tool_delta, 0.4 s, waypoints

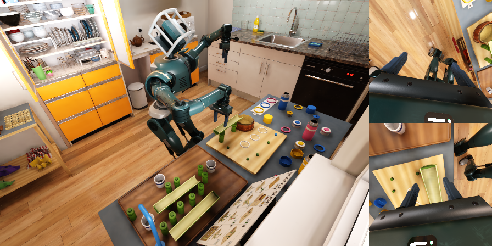R 173 698 880, -5 100 -6, -71 0 70, 61. L 277 508 1425, 0 100 -1, -5 -1 -100, 110. Base. Camera 896, -4 62 79, 100 6 0

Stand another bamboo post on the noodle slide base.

R648503526500508497500 L500500500 B500500500
